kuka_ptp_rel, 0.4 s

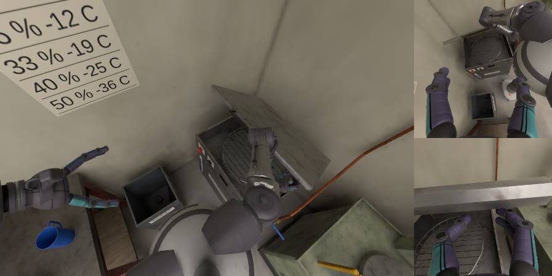R joints 82 44 -16 138 37 103 140, 21 -456 1258, -1 -97 -25, -100 1 0, 32, tips 0 -22 96, 8 22 97, -8 21 97. L joints 145 51 92 104 -28 -75 51, 213 65 1645, 8 -73 -68, -93 19 -31, 83, tips 0 50 96, 8 -49 97, -8 -49 97. Torso joints 708. Camera 37 -38 1932, 44 -28 -85, -54 -84 0

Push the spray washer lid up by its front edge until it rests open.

R: PTP_REL {A1 14.77, A2 -3.92, A3 -26.73, A4 -0.46, A5 -7.77, A6 -9.75, A7 3.04}
R: GRIP(31.7)
L: PTP_REL {A1 -0.17, A2 -0.25, A3 0.28, A4 0.09, A5 -0.19, A6 0.17, A7 0.31}
